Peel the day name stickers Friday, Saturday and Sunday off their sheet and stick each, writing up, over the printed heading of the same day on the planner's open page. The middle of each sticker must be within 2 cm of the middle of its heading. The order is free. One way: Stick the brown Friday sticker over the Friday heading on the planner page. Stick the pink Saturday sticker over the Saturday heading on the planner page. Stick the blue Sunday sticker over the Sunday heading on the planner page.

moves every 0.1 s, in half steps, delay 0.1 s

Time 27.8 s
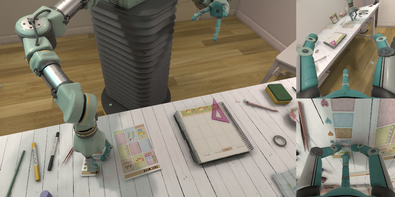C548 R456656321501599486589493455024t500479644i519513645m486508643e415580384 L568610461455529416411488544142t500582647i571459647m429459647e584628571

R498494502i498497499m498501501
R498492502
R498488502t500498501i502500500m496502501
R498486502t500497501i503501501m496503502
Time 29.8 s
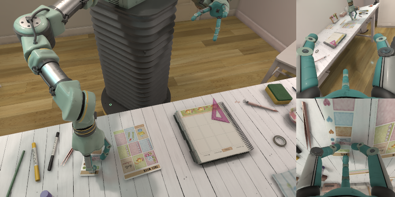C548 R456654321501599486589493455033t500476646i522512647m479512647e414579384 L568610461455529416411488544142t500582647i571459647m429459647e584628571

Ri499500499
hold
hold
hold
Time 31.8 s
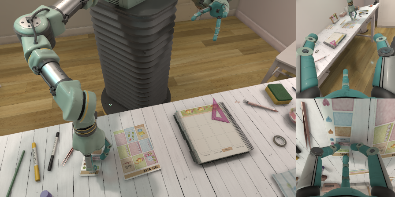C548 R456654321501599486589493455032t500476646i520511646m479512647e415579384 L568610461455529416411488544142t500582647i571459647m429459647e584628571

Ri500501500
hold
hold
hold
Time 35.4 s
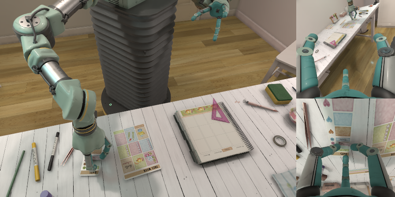C548 R456653321501599486589493455031t500476646i520511646m479512647e414578384 L568610461455529416411488544142t500582647i571459647m429459647e584628571

R500478502
hold
Ri500501500
Ri500501501
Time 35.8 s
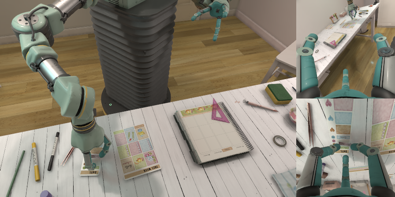C548 R456650321501599486589493455032t500476646i521511646m479512647e414577385 L568610461455529416411488544142t500582647i571459647m429459647e584628571

R500496502
hold
hold
hold
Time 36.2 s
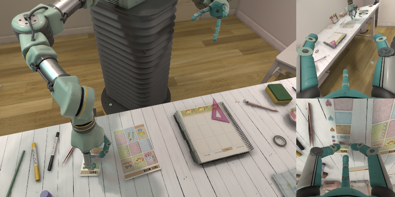C548 R456650321501599486589493455032t500476646i521512647m479512647e414577385 L568610461455529416411488544142t500582647i571459647m429459647e584628571

hold
hold
R500494504i500500499
R506484504496498500500
R516470505492498498500
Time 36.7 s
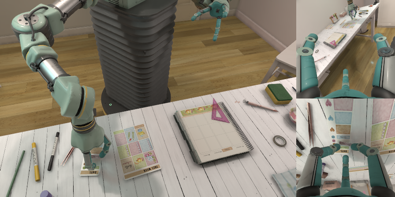C548 R456650321501599486589493455032t500476646i521512647m479512647e414577385 L568610461455529416411488544142t500582647i571459647m429459647e584628571

R546458505484496497500
R577452509474494498500
R607456512466492496500
R621464513464490496500
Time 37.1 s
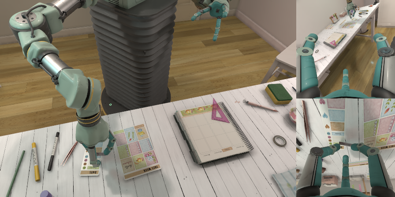C548 R462644321502598479590489457032t500476646i521512646m479512647e413576385 L568610461455529416411488544142t500582647i571459647m429459647e584628571

R627472512466490494500i500499500
R629478512470490494500
R629482512474492494500
R629486512478492495500i500500501
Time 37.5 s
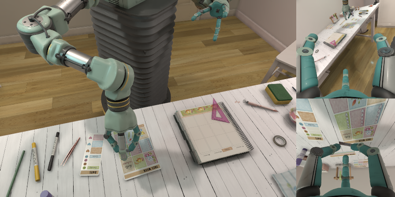C548 R483639323506591460592479466032t500476646i521512646m479512647e419578382 L568610461455529416411488544142t500582647i571459647m429459647e584628571

R631490512482490497500
R631494510486490497500e599520482
R631496510490490499500
R629496510494490498500
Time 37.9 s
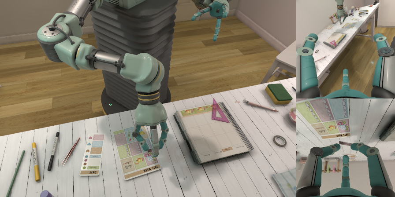C548 R506638324511586450593473474032t500476646i521512647m479512647e434582379 L568610461455529416411488544142t500582647i571459647m429459647e584628571

R629498510498490502500
R629502510504490502500
R631506508508490504500
R629512508510492503500i500500499
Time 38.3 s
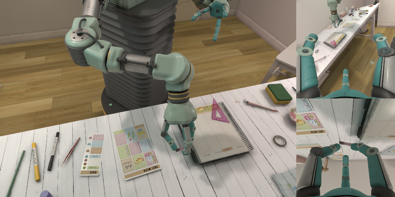C548 R528638325513585449594473479032t500476646i521512647m479512647e453585378 L568610461455529416411488544142t500582647i571459647m429459647e584628571

R625516508514492505500
R615522509514492505500
R585526507514492505500i500501500
R553528507
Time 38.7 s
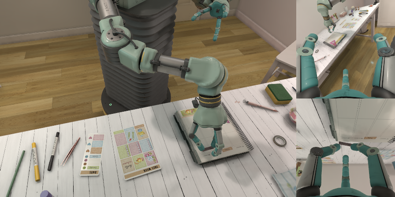C548 R550641327513589457596477482032t500476646i521512646m479512647e478586382 L568610461455529416411488544142t500582647i571459647m429459647e584628571

R522520503504498502500
hold
hold
hold
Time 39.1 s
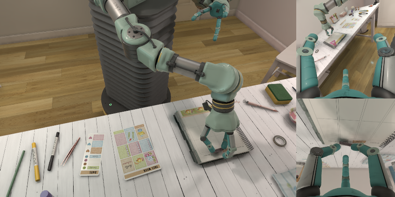C548 R557646327512591461597480483032t500476646i521512646m479512647e489586387 L568610461455529416411488544142t500582647i571459647m429459647e584628571

hold
R498498506t500504500i497498500m504498500
R498500508i496498500m504497500
R499502510t500505500i496497500m504497500
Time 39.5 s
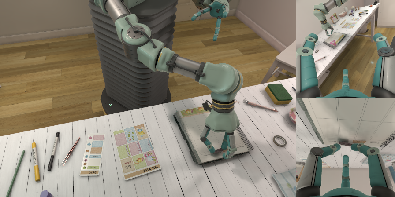C548 R557646327513591461596480483031t500477646i520512646m480512647e489586387 L568610461455529416411488544142t500582647i571459647m429459647e584628571

R501502510t500504500i496497500m504498500
R502502508t500503499i496498498m504498498
R502502506t500509496i489494494m512493494
R500504504500500498500t500514494i483490491m518490490
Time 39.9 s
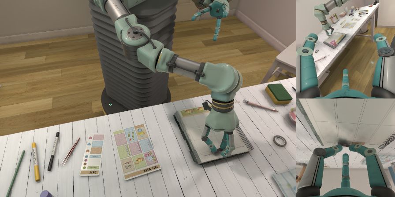C548 R557647328512591461596480483020t500482646i516509646m485509646e489587387 L568610461455529416411488544142t500582647i571459647m429459647e584628571

R498506504502500496500t500511495i487492493m514492492
R496506504503500490500t500503499i495497498m505497498
R496506502503500488500t500497502i501501502m498502502
R494506500505500484500t500496503i503502503m496503503
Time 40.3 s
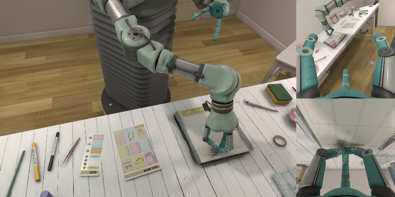C548 R558648329514591462596478483000t500491642i507503641m494503641e488588387 L568610461455529416411488544142t500582647i571459647m429459647e584628571

R494504500505500486500t500496502i503503502
Ri503502502m496502502
R498498504t500497501i504502502m497502502
R500498504500500498500i504503502m497502501
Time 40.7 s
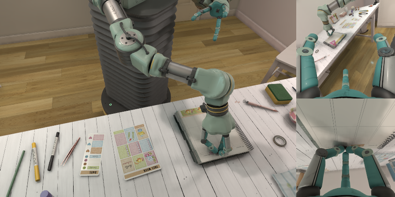C548 R557649328522591464594471482006t500488645i509505644m491505644e483590385 L568610461455529416411488544142t500582647i571459647m429459647e584628571

Rt500497501
Rm498501501
Rt500492502i506503501m494503501
Rt500488502i508504501m492504501
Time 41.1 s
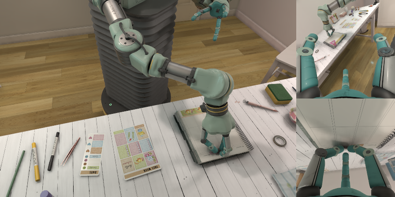C548 R557649329522591464594470482012t500486645i512507646m488507645e483591385 L568610461455529416411488544142t500582647i571459647m429459647e584628571

R500498502t500486503
R502498502500500502500t500487503
R504500502t500489502
R506500500t500490502
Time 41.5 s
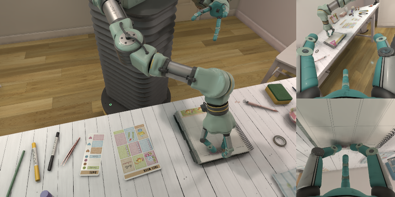C548 R558649329522591464594470482028t500479645i520511647m481511646e484590386 L568610462455529416411488544142t500582647i571459647m429459647e584628571

R506502500498502502500t500491502
Rt500493503
R500502502
R498504502500500500500t500496503
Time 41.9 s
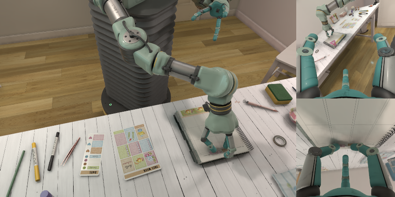C548 R559648329521591464594471482032t500474646i520511647m480511646e487590387 L568610462454529416411488544142t500582647i571459647m429459647e584628571

hold
Rt500497502
Rt500498502
R498506500
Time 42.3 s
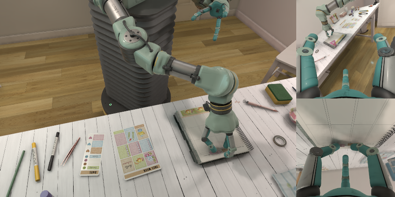C548 R559648329521591463594472482032t500474647i520511647m480511646e487589387 L568610462455529416411488544142t500582647i571459647m429459647e584628571

R498504500t500498501
R498500500t500499501
R498494500t500505500i496498500m503498500
R494494498500504502500t500507499m504498500
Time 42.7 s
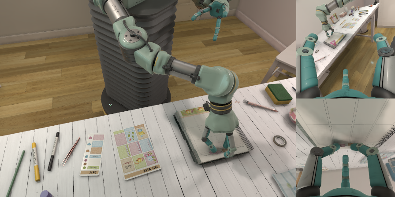C548 R559648329520591464594472482032t500475648i520511647m480511646e487589387 L568610462455529416411488544142t500582647i571459647m429459647e584628571

R488492497498508504500t500508499i495498500
R482492497496512508500t500507499i495498500m504498500
R478492497497514510500t500505500i495497500m504498500
R478492497497514512500t500503500m504498500
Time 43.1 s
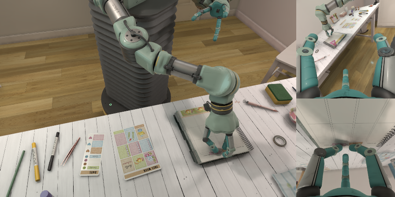C548 R558648328517591463594474479020t500483647i516509647m484509646e487588387 L568610461455529416411488544142t500582647i571459647m429459647e584628571

R482494499497512510500t500504498i495497497m505497498
R488498499t500501500i499499500m502499500
R492504502
R496508502t500499501
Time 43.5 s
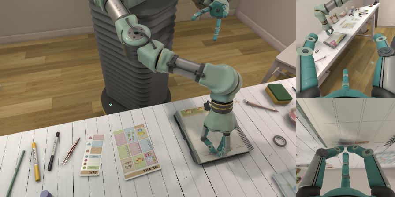C548 R555647327509591460594479473010t500487646i511506645m488507646e489587387 L568610461455529416411488544142t500582647i571459647m429459647e584628571

R496512504
R498512502
R498512502
hold
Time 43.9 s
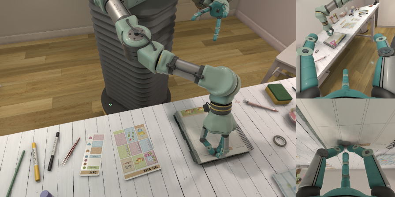C548 R555649327508591460594479472011t500487646i512507647m488507646e489588387 L568610461455529416411488544142t500582647i571459647m429459647e584628571

R498508502
Rt500498501i501500500
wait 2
R498498502t500497501
R498488502
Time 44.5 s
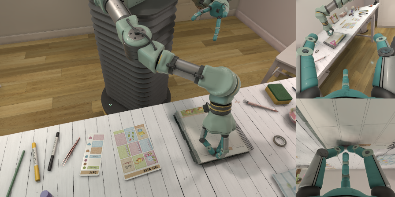C548 R554649327508591460594479472010t500487646i511507646m488507646e490588388 L568610462455529416411488544142t500582647i571459647m429459647e584628571

R490478503498502500500i502500500
R476468501496502498500t500497501i501500500
R444462501490504497500t500500501
R412462501486504497500t500496500i504503500m496503500
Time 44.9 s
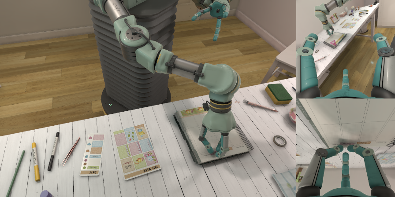C548 R553646327508591458594479472013t500484647i513507646m488507646e487587386 L568610461454529416411488544142t500582647i571459647m429459647e584628571

R386468501484506497500t500488499i511507500m489507500
R374476502486506497500t500488499m488507500
R372482500488506497500m491505500
R370486500492506496500
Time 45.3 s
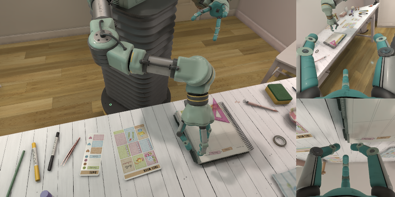C548 R534642327508586450592474471034t500474646i521512646m479513646e466586379 L568610461455529416411488544142t500582647i571459647m429459647e584628571

R372488498496506498500e379484495
R370492500500508500500
R372494500504508500500
R370496498508508502500
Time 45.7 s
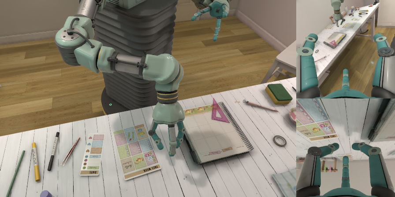C548 R513640326507585447591472468039t500472646i524514646m476514646e443584378 L568610461455529416411488544142t500582647i571459647m429459647e584628571

R370498498514506501500
R370500496518506503500
R372504498522506503500
R372506496524508503500
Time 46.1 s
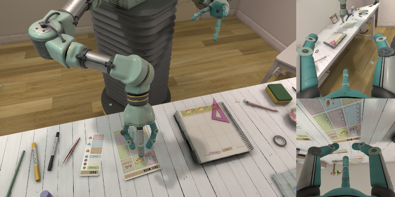C548 R490640325505589454590476463039t500472646i524514646m476514646e425581381 L568610461455529416411488544142t500582647i571459647m429459647e584628571

R372510496528508502500
R374512496532508502500
R377522495536506502500
R388528497536506502500
